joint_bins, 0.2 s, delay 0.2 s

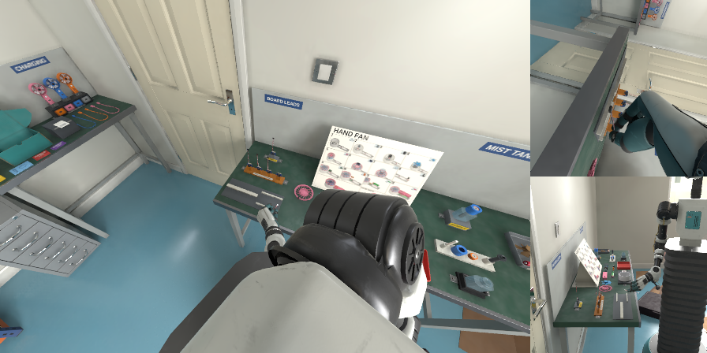R joints -37 5 97 -93 -38 45, 253 -351 838, 18 -87 -46, 98 16 8, 0, tips 15 37 125, 17 51 125, 7 44 69, -10 41 61, -22 40 55. Torso joints 444. Base. Head -48 52. Camera 39 -59 1540, 41 -46 -79, -74 -67 0

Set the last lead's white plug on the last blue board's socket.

128 129 131 136 130 122 0 128 128 128 128 128 128 128 128 128 128 128 128 128 128 128 128 128 128 128 128 128
